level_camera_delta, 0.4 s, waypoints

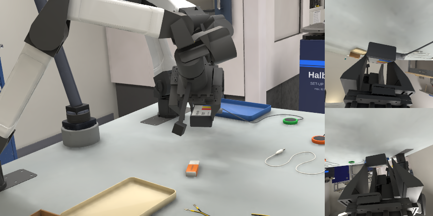R 63 300 972, 15 69 71, -98 -2 22, 66. L 82 313 1048, -14 72 -68, 99 4 -16, 52. Camera 392, -2 27 96, 100 7 0

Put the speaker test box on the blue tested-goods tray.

R466446467500501501499 L556489564499466494490
